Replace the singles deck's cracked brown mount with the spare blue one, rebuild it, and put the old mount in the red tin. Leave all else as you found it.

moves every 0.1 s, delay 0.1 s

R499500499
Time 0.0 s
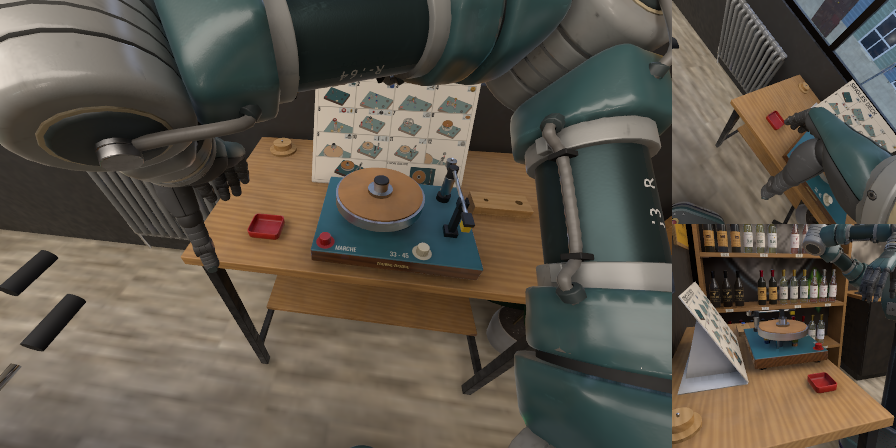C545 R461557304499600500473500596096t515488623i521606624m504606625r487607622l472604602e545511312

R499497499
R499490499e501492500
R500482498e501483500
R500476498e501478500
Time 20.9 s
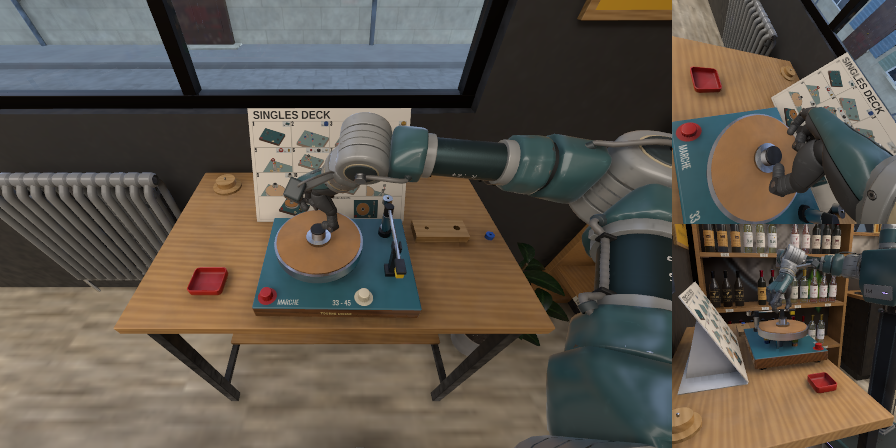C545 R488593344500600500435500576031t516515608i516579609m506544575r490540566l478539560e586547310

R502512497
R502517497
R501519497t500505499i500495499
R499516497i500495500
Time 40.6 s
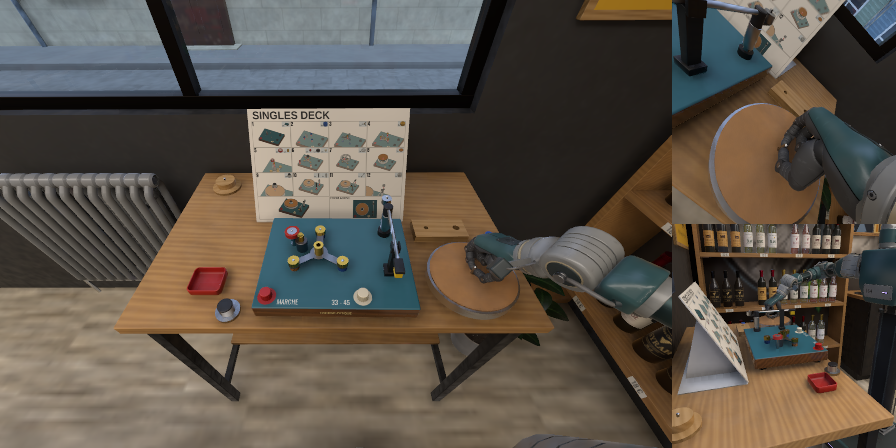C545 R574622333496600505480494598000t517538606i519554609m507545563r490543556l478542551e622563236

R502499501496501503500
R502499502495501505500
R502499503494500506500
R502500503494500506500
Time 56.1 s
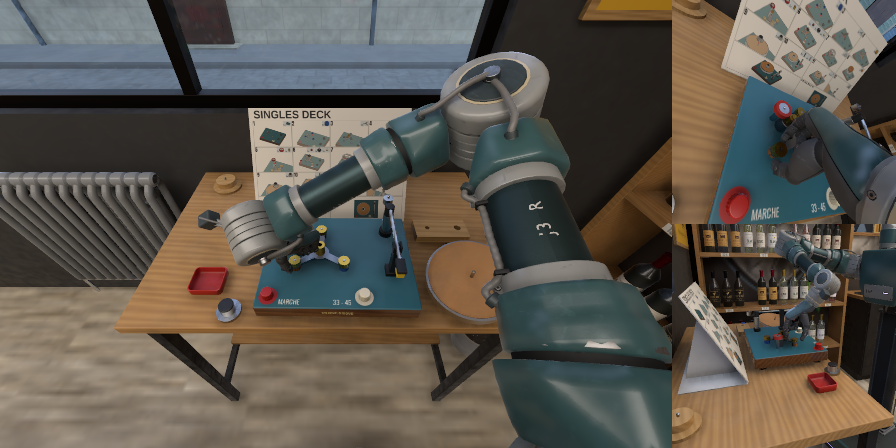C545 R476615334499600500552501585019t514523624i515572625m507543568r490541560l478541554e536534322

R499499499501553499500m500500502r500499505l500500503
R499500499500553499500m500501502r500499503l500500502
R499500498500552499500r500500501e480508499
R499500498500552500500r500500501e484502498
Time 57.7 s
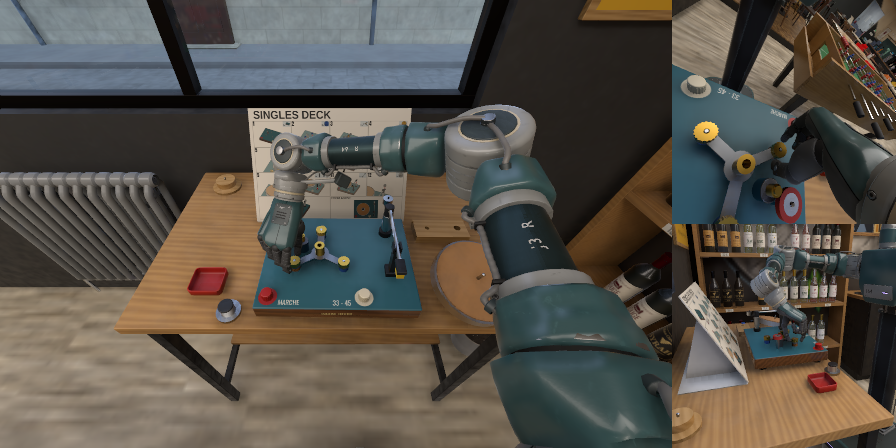C545 R475615335500600500458500409018t514523624i515570626m507543574r490540566l478539559e551545323

hold
hold
R501500498
hold
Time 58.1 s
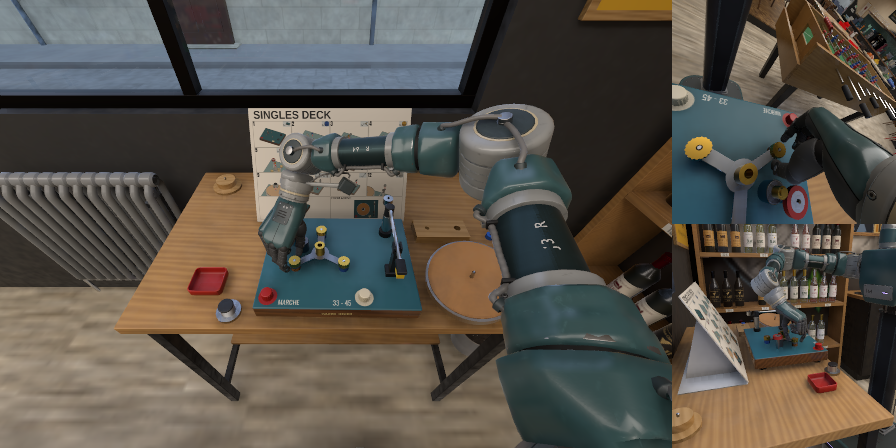C545 R475615335500600499454500411018t514523624i515570626m507543574r490540566l478539559e552545323

hold
hold
hold
Rt501504501i500495500
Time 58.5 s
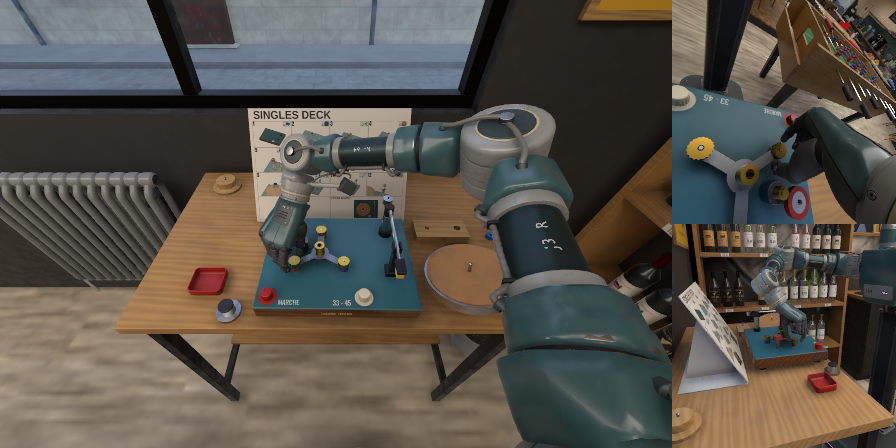C545 R475615335500600500454500411018t514523624i515570626m507543574r490540566l478539559e552545323

Ri500494500
Rt500505500i500494500
Rt500503499i500497499
Rt501508498i501493498m500500499r500500499
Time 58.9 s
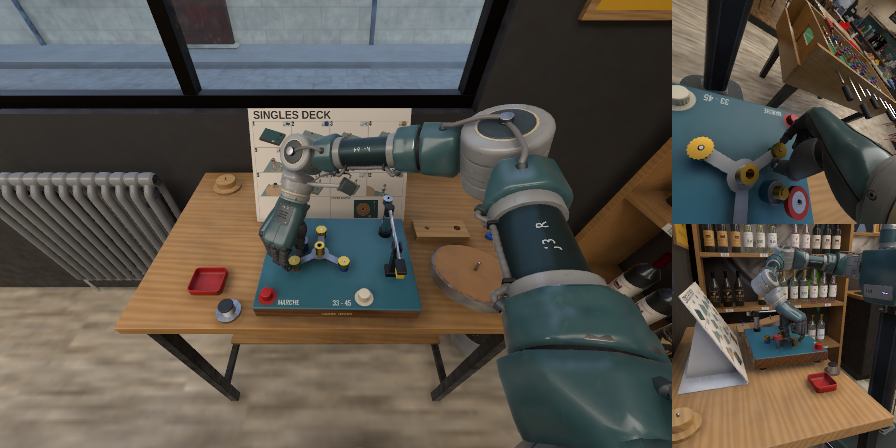C545 R475615335500600500454500411012t515527625i515565626m507543574r490540566l478539559e552545323

Rt501511497i502489497m500500497r500500497l501500497
R499499499500492500500
R500499498500472500500t501511497m500500497r500500497
R499499498500455500500i501489497m500500497r500500497l501501498
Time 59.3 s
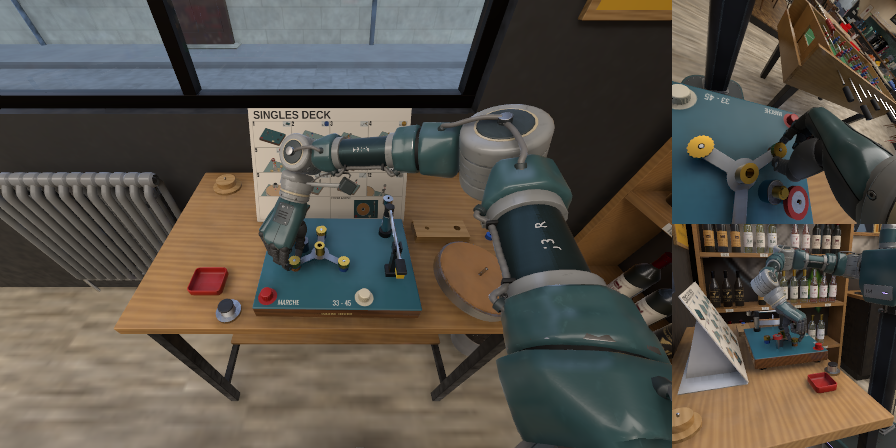C545 R475615335500600500463500407010t515528624i515564625m507543571r490540563l479539557e548546324

R499499498500448500500m500500497r500500497l501501498
R499499498500447500500t501512497i502488496m500500497r500500497l500500498
R500499499500446499500t500513497i502486496m500500497r500500497l500500498
R500498499500447499500m500500497l500500498
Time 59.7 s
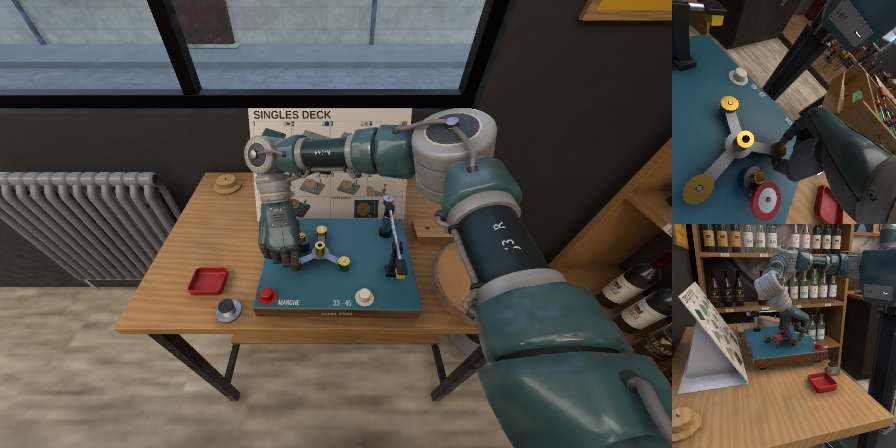C545 R475615334499600499537500407010t516529624i515564625m507543567r490540560l479540554e532547324

R500498499501447499500m500500497r500501498l500501498e477490496
R500499499501447500500r500501498
R500498499500447500500i502486496m500501498l500501499
R500498499500447499500t500511497i502487496r499501499l500501499
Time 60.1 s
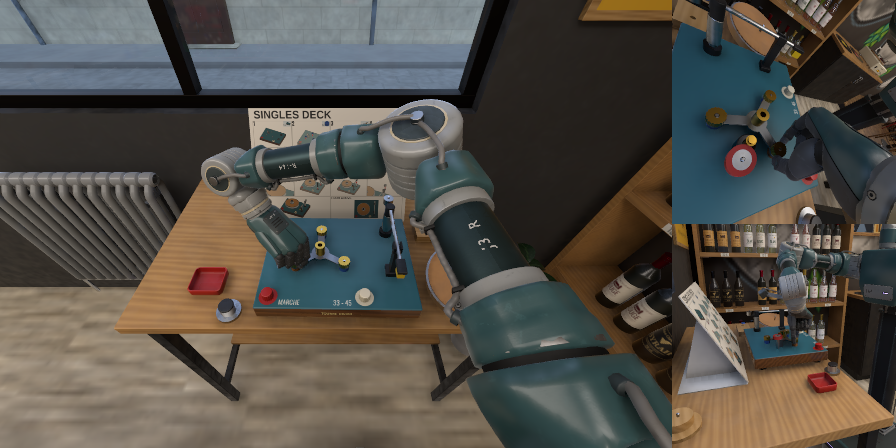C545 R475615334499600500592501461009t516530624i515564626m507544564r490541557l479541552e525543323

R499498499500447499500t500510497
R499498499500447500500i502488496r500501499e509483498
R499499500500447501500r500502499
R499499503501447501500t499510497i503486495
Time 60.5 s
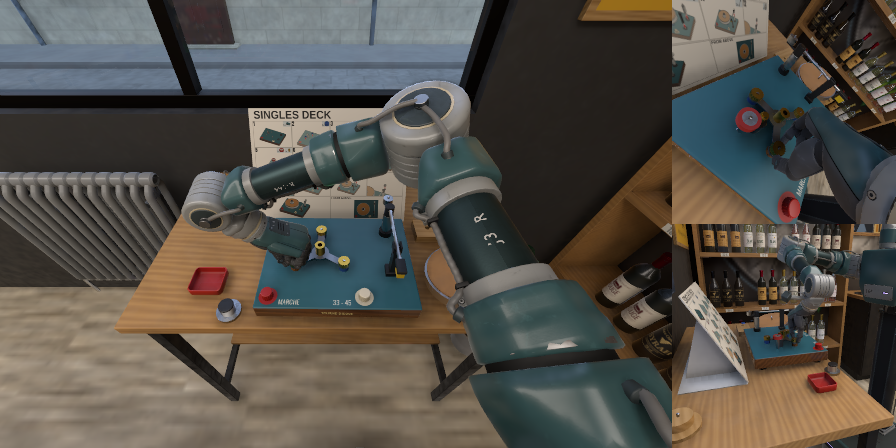C545 R476615333500600499593500537008t516531624i515565625m507544563r490542556l478542551e529537323

R497499506501447501500i503486496
R496499506500447501500t502509497e531482496
R496498502500447501500t507510498e538485495
R495499499500447501500e544492495
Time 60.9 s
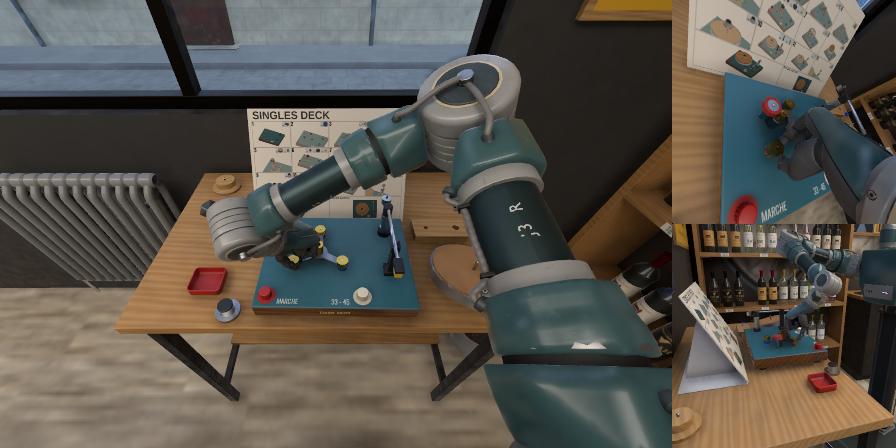C545 R476615335501600499540500592005t510533623i516562625m507544563r490543556l478542551e541530321

R495499499500446502500t509511497i501488496e549497493
R495499498499446502500t509508498i501490497
R495499497499446502500t509506499i501492498
R494499496499454502500t508504499i501493498
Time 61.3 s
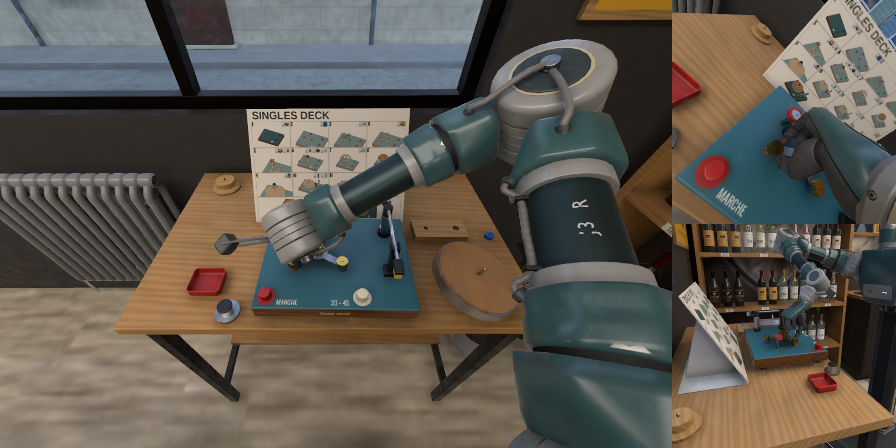C545 R476615335501600500464500593005t511534623i515563625m507544563r490543556l478542551e561529317

R495499495500474502500t508503499i501494498
Rt506502500i500495499
Rt506504499m499500501r500500501l500500501
Rt506509498i501490497
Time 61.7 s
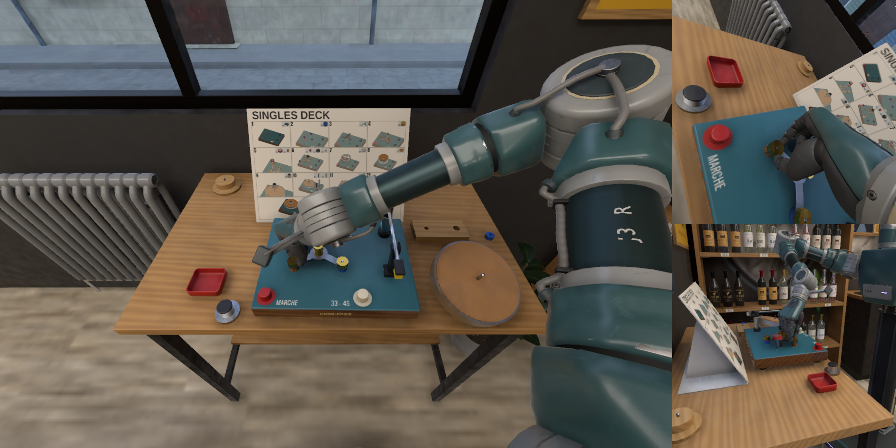C546 R476615335501600502436499577008t513531624i515564626m507544563r490543556l478542551e566529315

Rt507511497i502488496
Rt507510498i502488497m500501500r500500499l501500500
Rt507509498i502489497m500501499
R499499498500500500500t507511497i502488497l500500499
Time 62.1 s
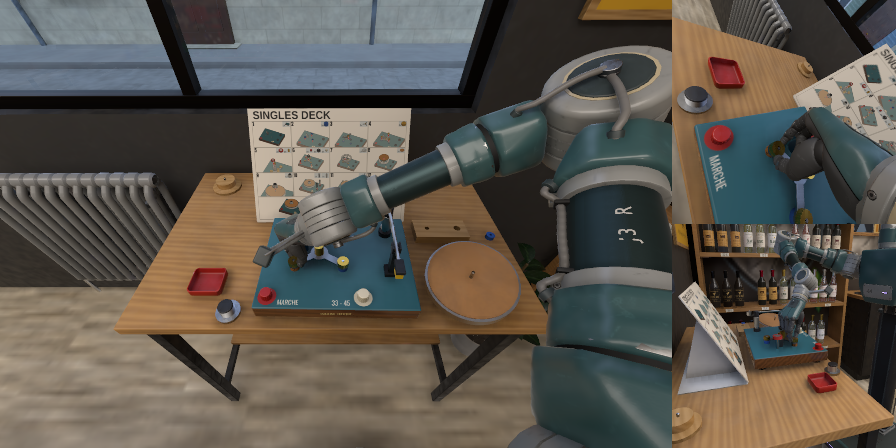C545 R476615335500600502436499576008t513531624i515564626m506545564r490543557l478542552e566529315

hold
hold
hold
R499500499500500500500
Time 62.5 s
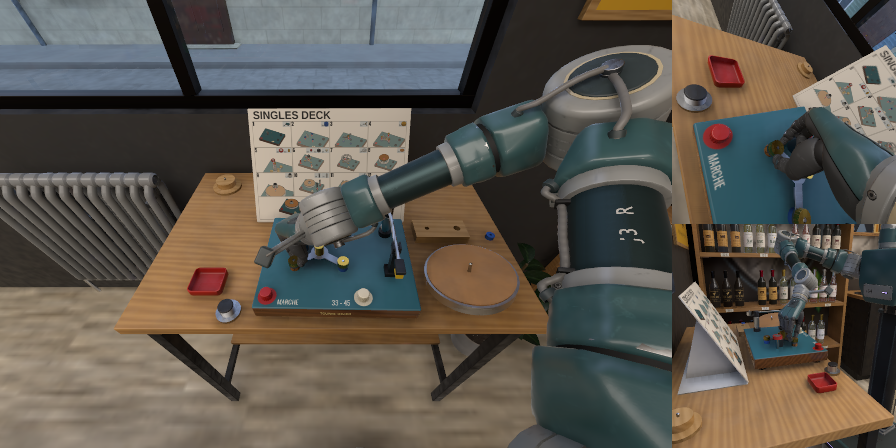C545 R476615336501600503435499576008t515532624i515564625m506545563r490543556l478542551e566529315

hold
hold
hold
R499500499500500500500
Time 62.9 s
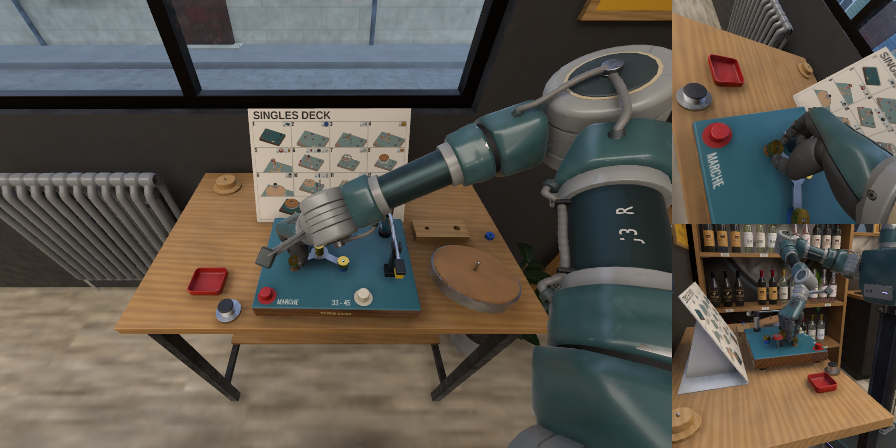C545 R477615336502600503434498575008t516531624i515563625m506545563r490543556l478542551e566529316

Rt502511497
hold
hold
R499500498499502501500t502510497i501490497
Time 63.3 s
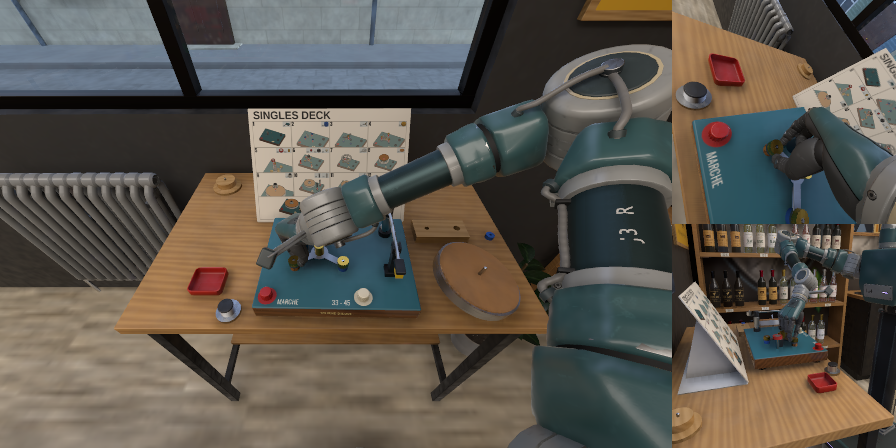C545 R477615336502600504434498575007t517532624i515563625m506545563r490543556l478542551e566529316

R497500496496508502500t501505499i501495499
R495500494496515502500t500499500i501500500
R495500494498529501500i500501500
R496500495499543501500t502499500i500501500e464502511
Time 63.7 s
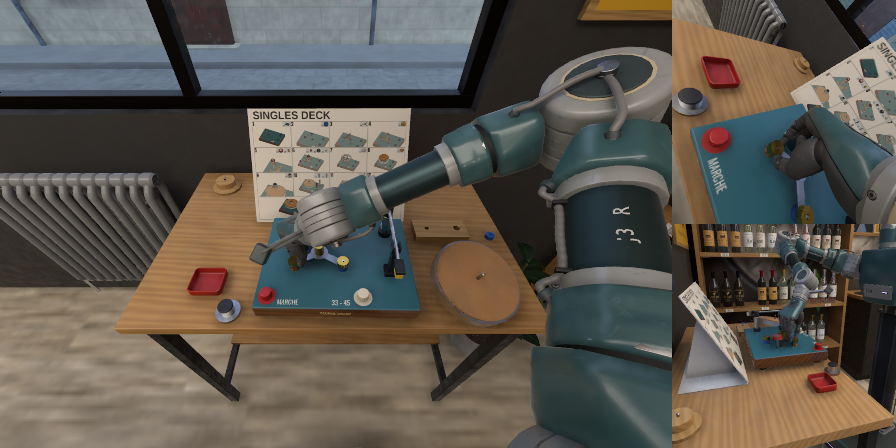C545 R476615335500600500447500585010t514530624i515565626m506545563r490543556l478542551e562530317

R497500497500551500500t502499500i500501500e453500511
R498500498500553500500t501497500i500501500
R499500499500554500500t501495500i500504499m500500503r500498503l500499501
R500500499500554499500t500495500m500499507r500498506l501498505
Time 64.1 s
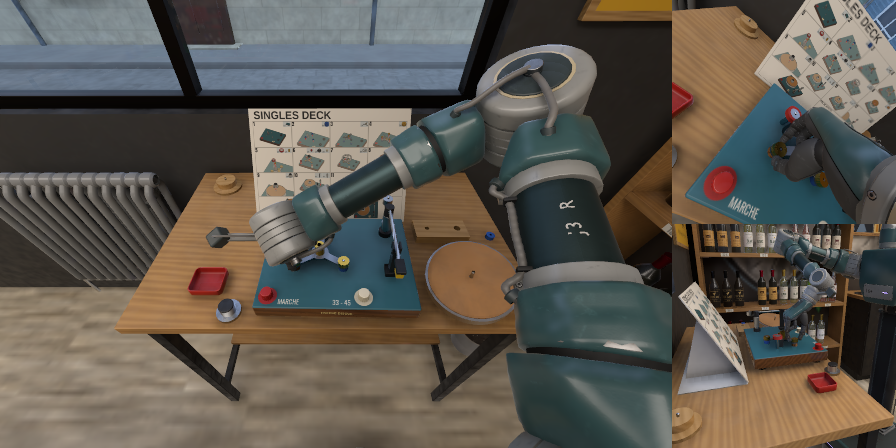C545 R476615335499600500516501599014t516527624i515568626m506545563r490543556l478542551e544531322

R500500498500553499500t499497500m500500506r500498506l501499504
R499500498500553499500m500500506r500500503l501498504
R499500499501553499500i500499500m500500502r500500502l501498503e470513501
R499500499500553499500m500500502r500500502
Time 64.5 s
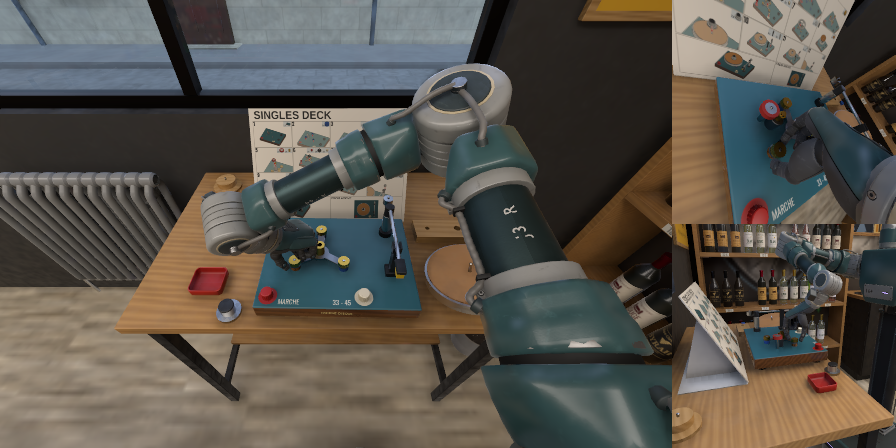C545 R476615335499600500581501559019t516524624i515571625m506545570r490540562l479539556e530537323

R500500498500552500500m500500502r500500502l500500502e483514501
R500500498500552500500r500500502e486505499
R500500499500552500500m500500502r500500502
R499499499500552500500l500501501
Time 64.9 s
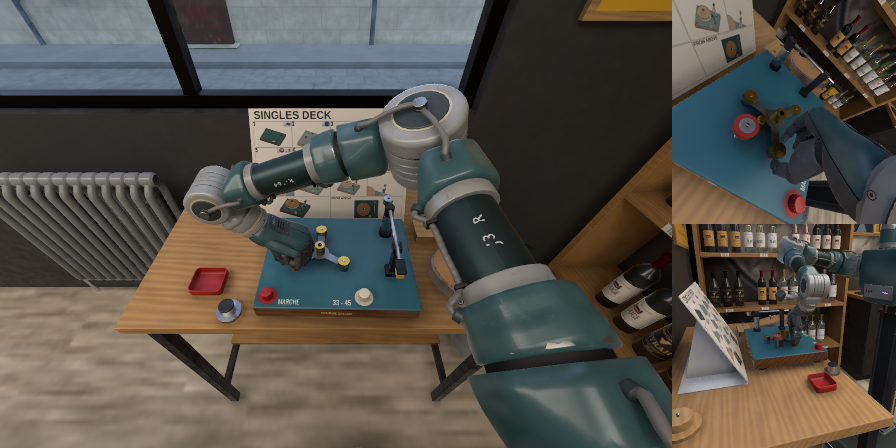C545 R476615334499600500599501486019t515523624i515570625m506544572r490540565l479538558e524540323

R500500499500551500500m500499501
R500501499500551500500m500499501e512509503
R500500499501552500500
R499500499501552500500
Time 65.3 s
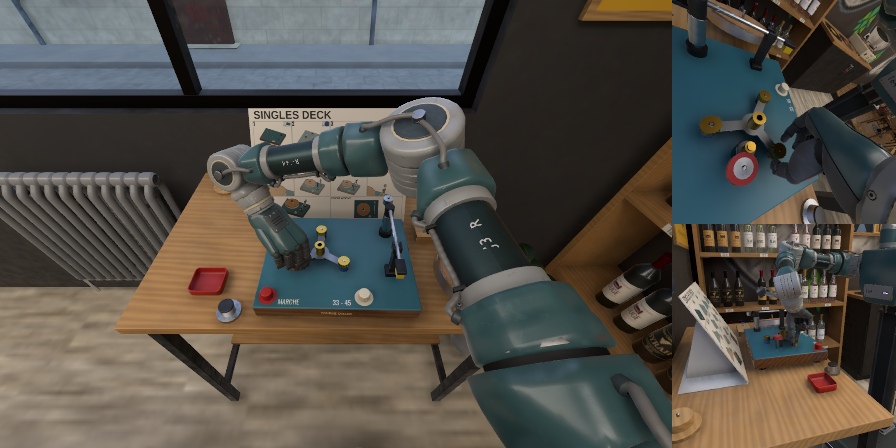C545 R475615334500600500561500421018t515523624i515570625m506543574r490540566l478539559e530544324

R500501499500551500500
R500500499500551500500
R500500498501552501500
R500500498501549501500
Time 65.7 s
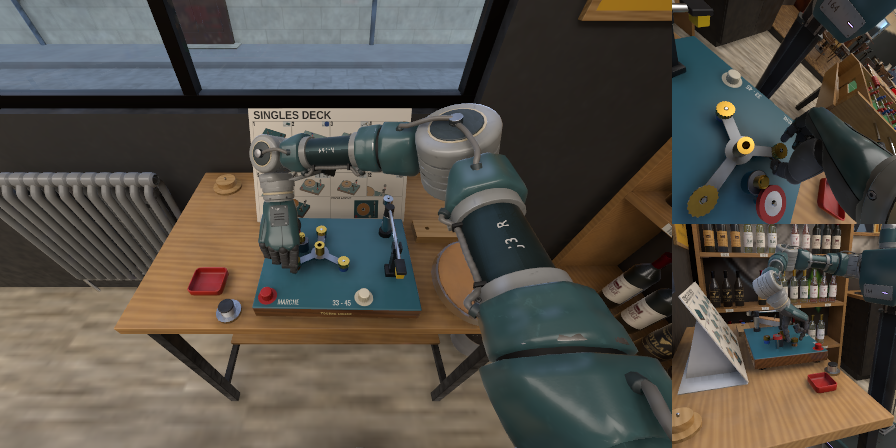C545 R475615334501600500490500401018t515523624i515570625m506543574r490540566l478539559e545546324

R500499498500530501500
R499499499500511501500
hold
hold
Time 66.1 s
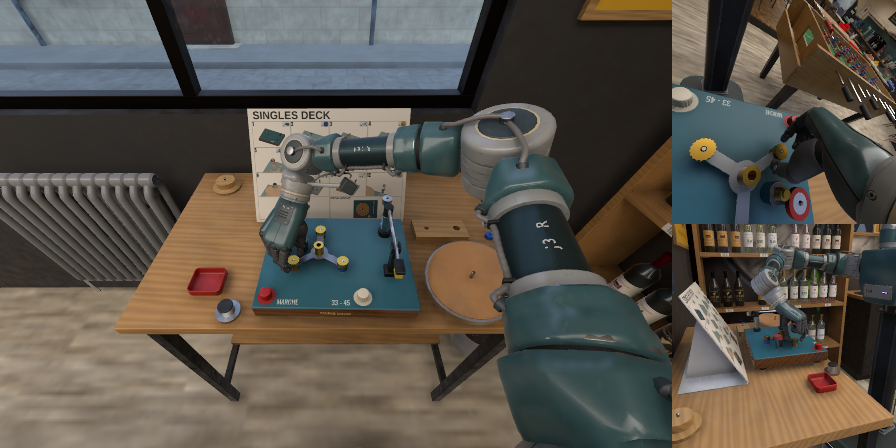C545 R475615335500600499454499411018t515523624i515570625m506543574r490540566l478539559e552545323

R500500498
hold
hold
hold
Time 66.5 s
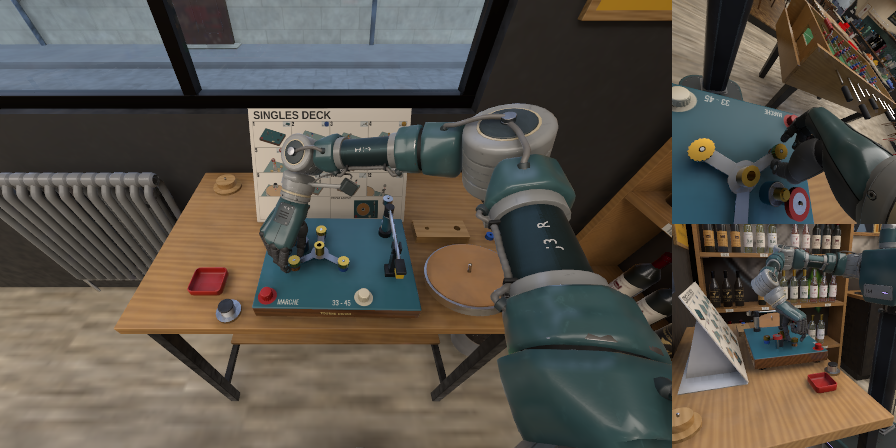C545 R475615334499600500454499411018t515523624i515570625m506543574r490540566l478539559e552545323

hold
Rt500504500i500496500
hold
Rt500504500i500496500
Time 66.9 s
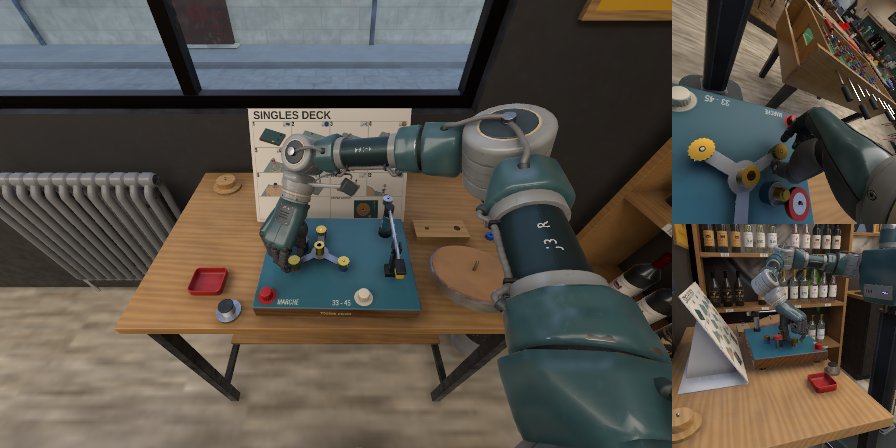C545 R475615334499600500454499411015t515525624i515568625m506543574r490540566l478539559e553545323

Rt500499500i500496500
Rt500502500i500499500
Rt500507499i500495499m500500499r500500499l501500499
Rt501513497i501490497m500500497r500500497l501500497
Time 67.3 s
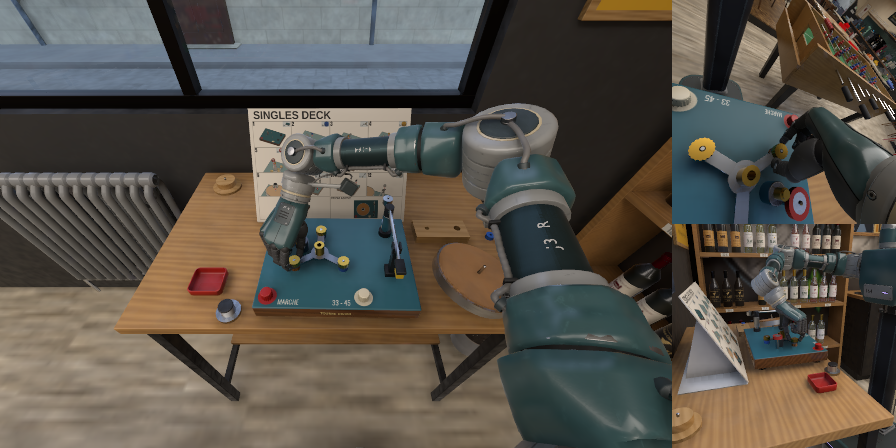C545 R475615334499600500454499411013t515526624i516565625m506543574r490540566l478539559e553545323

Rt501511498i501492498
R499500499500488500500t501508498i501495498m500500497r500500497l500500497
R499499498500467500500m500500497r500500497l500500498
R499499498500453499500t500505499i500496499m500500497l500500498
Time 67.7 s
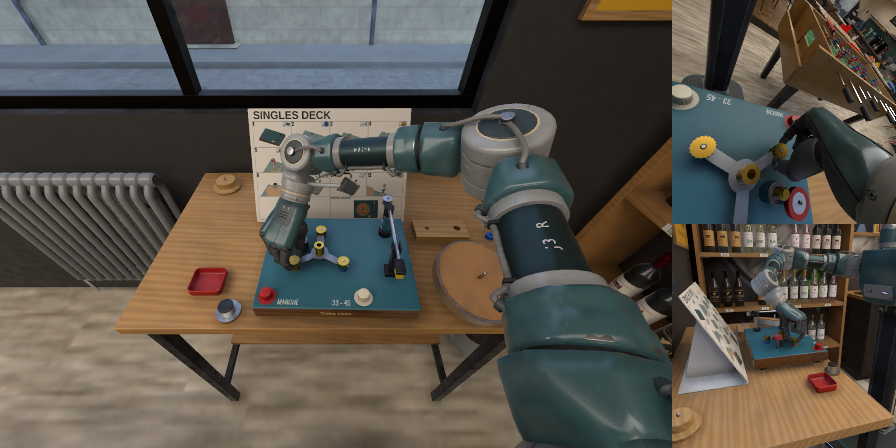C545 R475615335499600500466500406010t515528624i516564625m506543570r490540562l479539556e547546324

R499499498500448499500t500507498i500495499m500500497r500500497l500501498
R499499498500446500500t500508498i501493499m500500497l500501498
R499499498500446500500t499510498i501492498m500500497r500501497l500501498
R499498498500446499500t499511497i502490497m500500497l500501498
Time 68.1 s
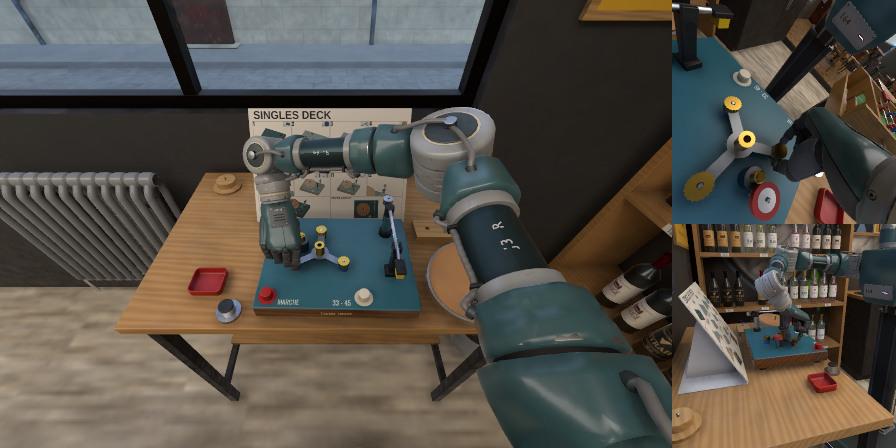C545 R475615334499600500541500409010t517528624i515564625m507543566r490540559l479540553e532547324

R499498498500446499500t499512497i502489497
R498499498500447499500t499513496i502488496m500501498r499501499l500501499e482488496
R499498498500447500500t499514496i502487496
R499498498501446500500t498514496m500501499
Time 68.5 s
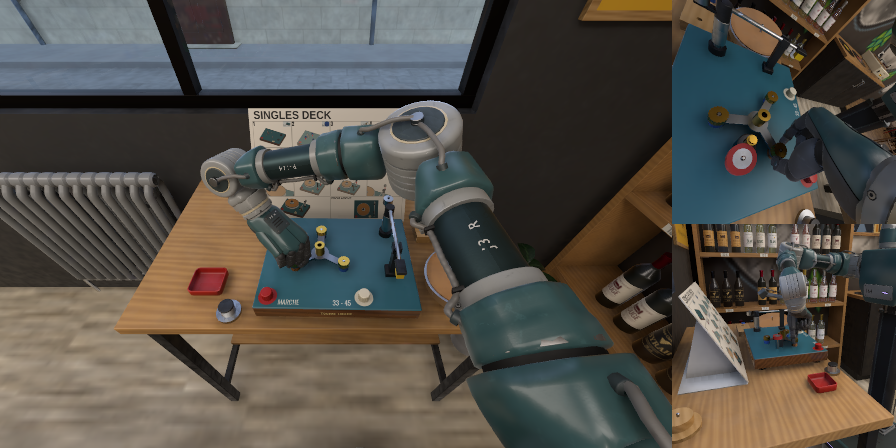C545 R475615334499600499593500463010t517529624i516564625m507544564r490541557l478542551e525542323

R499498498501446500500r500501499
R499498498500446500500
R499498498500446499500
R499498498500446500500
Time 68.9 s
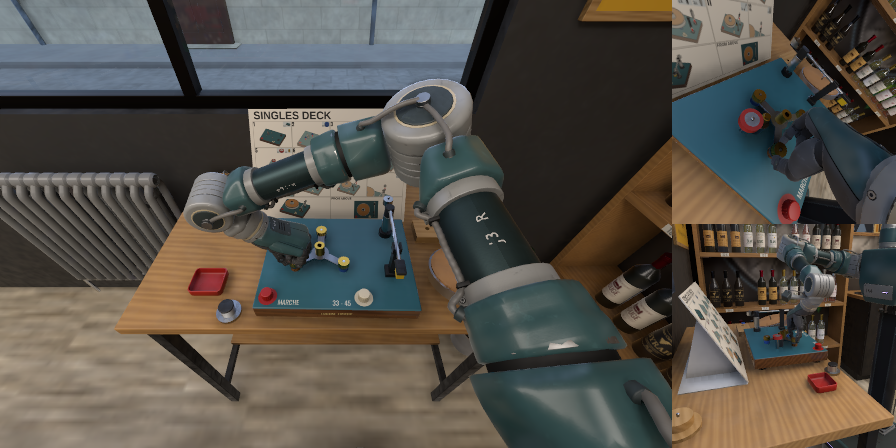C545 R476615334500600499592501540010t516529624i516564625m507545563r490542556l478542551e529536322

R499499498500446500500e527483497
R499499498500446500500t499512497r500501499
R499498497500446500500
R499499497500446501500
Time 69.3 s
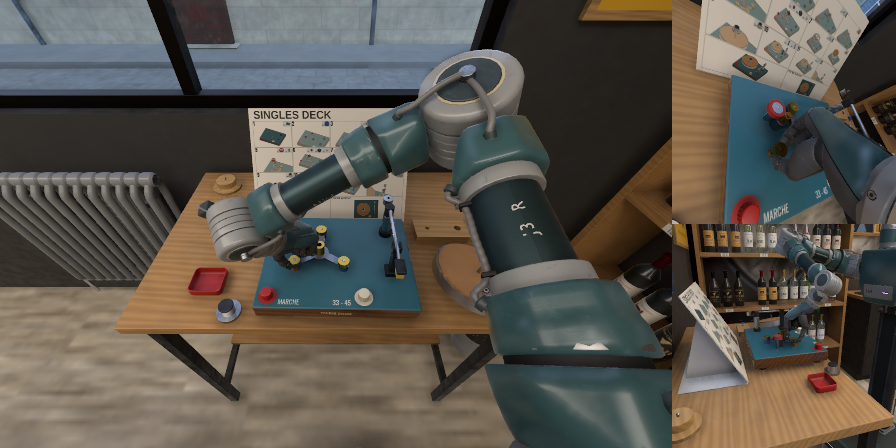C545 R475615335501600500536500593009t515530624i516564625m507545563r490543556l478542551e542530321

R500499497499446501500
R500499497499446501500e550496489
R500499497500446501500
R500499497500458501500
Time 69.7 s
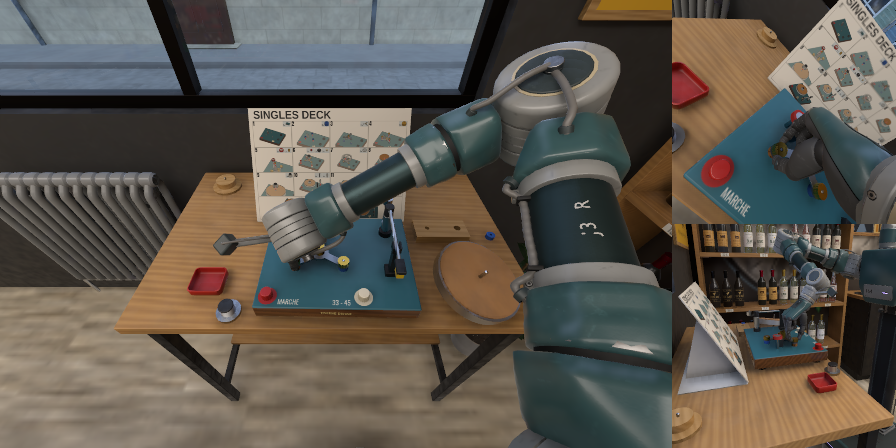C545 R475615335501600500460501592009t515530624i516565625m507545563r490543556l478542551e561528317

R500499498500479501500
hold
hold
Rt499509497i501487496
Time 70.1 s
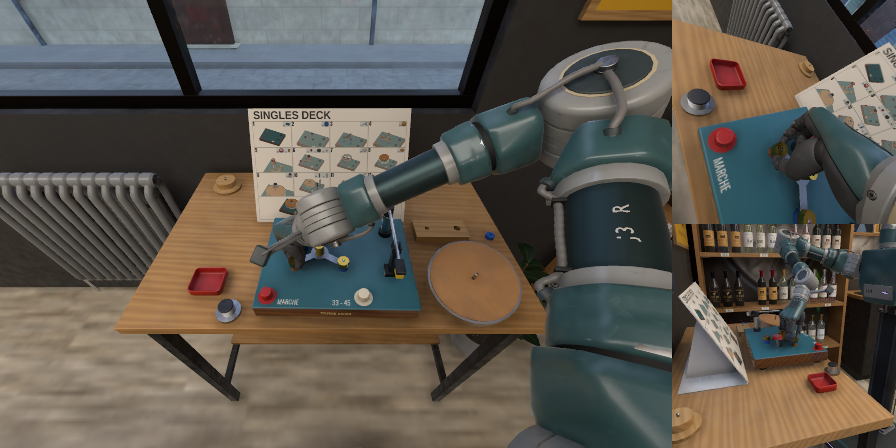C545 R475615335500600500436500577009t515530624i516565625m507545563r490543556l478542551e565529316

R499499498500501500500t500506498i501491497
R499499498500505500500t500502500i501498500
R500499498500515500500t500499500i500501500
R500499498500531500500i500501500
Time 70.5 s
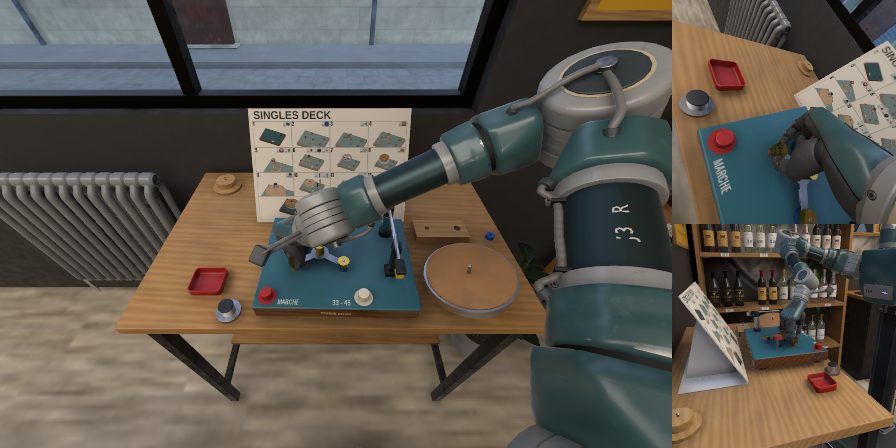C545 R475615335500600500441500581011t515529624i516566625m507545563r490543556l478542551e564529317

R499500498500545500500t500498500i500501500e463502511
R498500498500551500500t500497500i500501500
R498499499501552499500t500497500i500502500e449500508
R499500499501553499500
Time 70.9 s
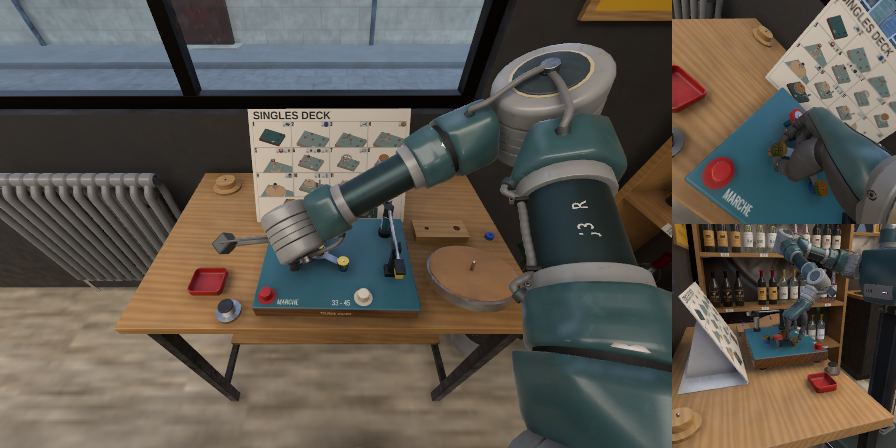C545 R475615335499600499502501600015t514527624i515568626m507545563r490543556l478542551e547530321

R499499499500553499500t500498500m500500501r500499501l500500501
R499500499500552499500m500499505r500498504l501498503
R499500499500552499500t501498500m500498507l500499503
R499500499500552500500m500499507r500499506l501498505
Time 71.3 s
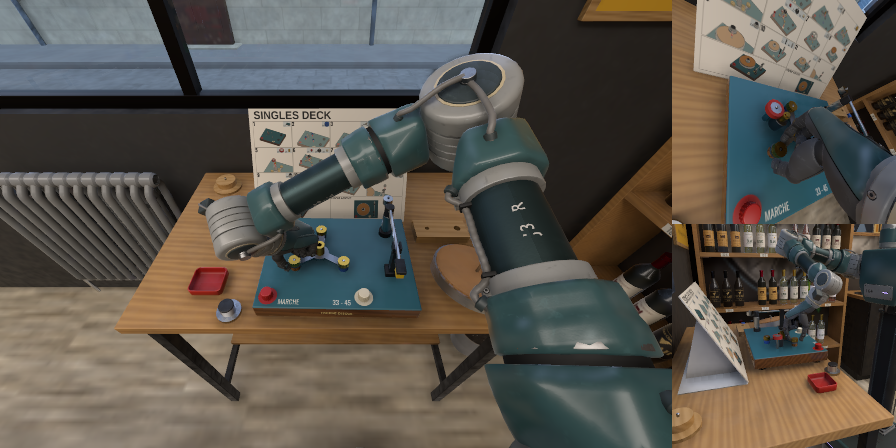C545 R475615335500600500571500571017t514525624i515570626m507544566r490541558l478541553e531535322

R499499499500552500500m500500506r500499505e480515501
R499500499500552500500m500501503r500500504l500500503
R499500499500552499500m500500502r500500502l500500502
R500500499500552499500m500500502r500500502l500500502
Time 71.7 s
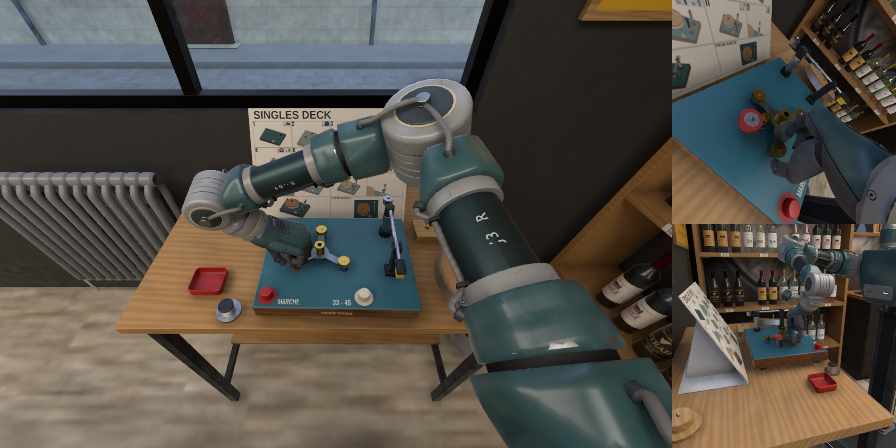C545 R475615334499600500600501501018t515524624i515570626m507543573r490541564l478540558e525541323

R500500499501551500500
R500500499501551500500e507511503
R500500499500551500500r500500501
R500500499500552501500
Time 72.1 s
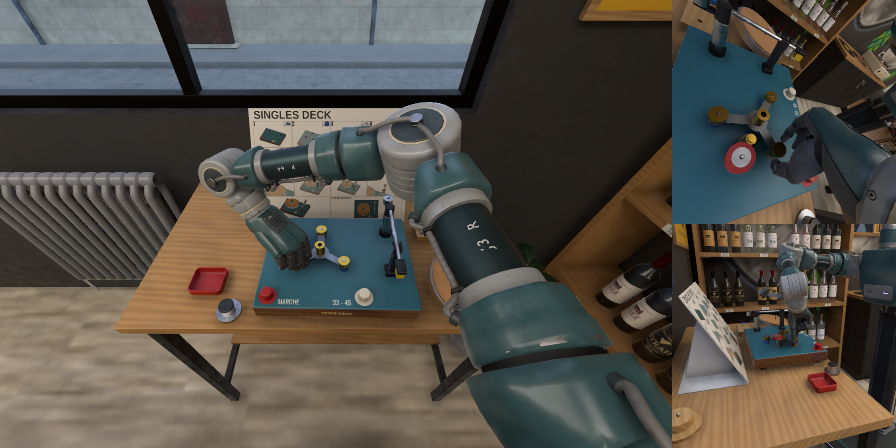C545 R475615334500600500573500431018t515524624i515570626m507543574r490540565l478539559e528547324

R500501499501552501500
R500500500501552500500
R500500499500552500500e538498499
R500500499500551500500
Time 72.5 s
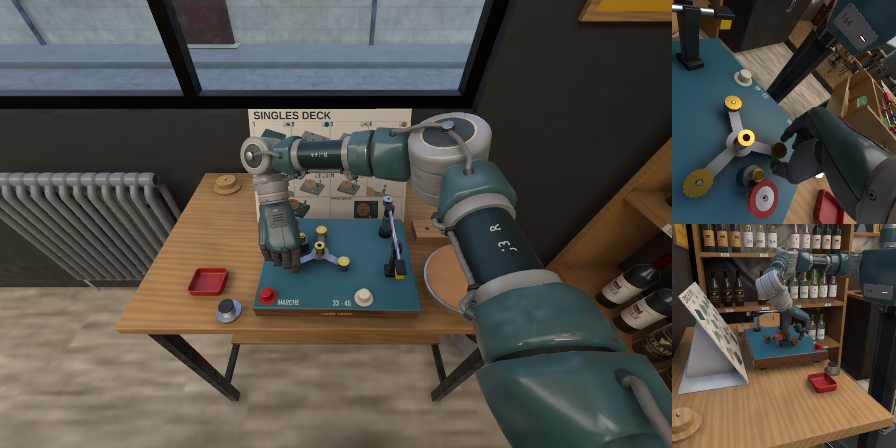C545 R475615335500600500504500400018t515524624i515570626m507543574r490540566l478539559e542548325

R500499499501545501500
R500499498501526501500
R500500498
R499500499500501500500
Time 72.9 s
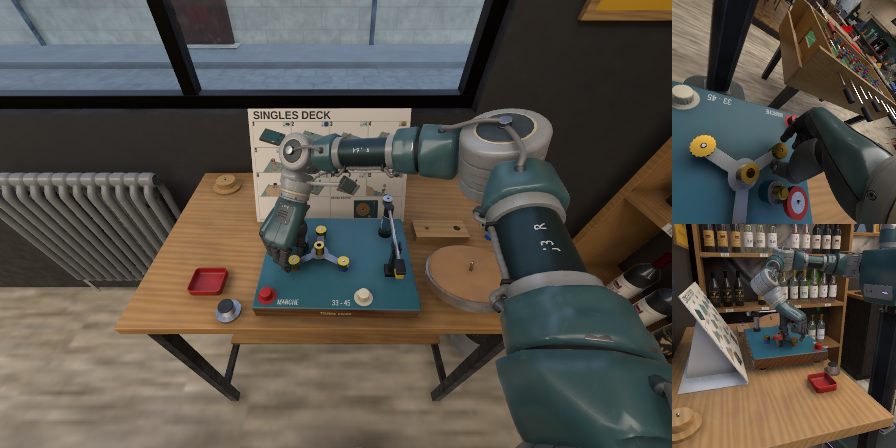C545 R475615335500600499455500411018t515524624i515570626m507543574r490540566l478539559e552547323

R499500499
hold
hold
hold
